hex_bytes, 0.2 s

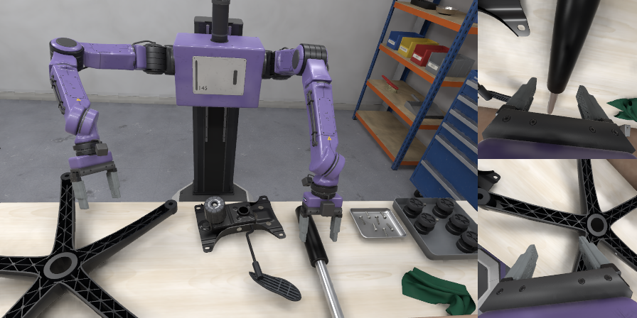R -328 586 566, 23 85 -48, -57 -29 -77, 81. L 272 647 527, 2 92 -40, 100 1 8, 78. Camera 723, 5 60 80, 100 -8 0

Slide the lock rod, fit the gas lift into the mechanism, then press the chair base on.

75F8F58507E58039CB2298008008008008008002A9
